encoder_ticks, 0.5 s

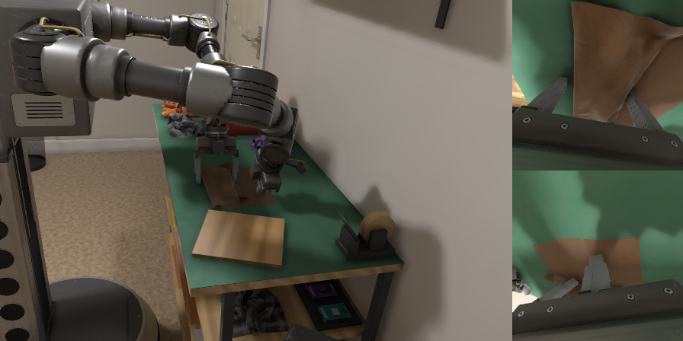R joints 88 27 -117 88 -37 12 -25, 563 -111 16, 1 47 -88, -2 -88 -47, 0. L joints 87 7 -111 100 -51 -6 89, 454 -28 17, -1 -31 -95, 100 -3 0, 96. Torso joints 676. Base. Camera 212 -1134 608, 28 85 -44, 96 -27 8
3054,2350,718,3044,1625,2190,1766,0,3043,2129,785,3182,1465,1981,3055,96,676,0,0,2048

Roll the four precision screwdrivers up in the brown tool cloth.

3054,2349,718,3043,1625,2190,1766,0,3041,2131,787,3200,1462,1969,3067,90,676,0,0,2048
